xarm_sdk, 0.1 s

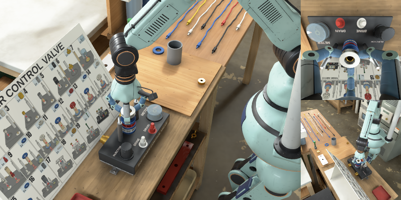R 406 288 123, -1 0 -100, 51 86 0, 40, tips 0 -31 133, 23 13 132, -23 13 132. Base. Camera -49 1047 1067, 31 -63 -71, -89 -45 1
arm.set_servo_cartesian([405.6, 287.5, 123.4, -179.8, -0.5, 149.5])
arm.set_gripper_position(238)
arm.move_thumb(0.0, -30.9, 133.4)
arm.move_index(23.0, 12.7, 132.1)
arm.move_middle(-22.9, 13.0, 132.3)
base.move(0.0, 0.0, 0.0)

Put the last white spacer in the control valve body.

arm.set_servo_cartesian([405.5, 287.6, 112.2, -179.8, -0.4, 149.5])
arm.set_gripper_position(149)
arm.move_thumb(0.0, -25.4, 130.8)
arm.move_index(15.2, 8.7, 128.4)
arm.move_middle(-15.9, 9.0, 129.3)
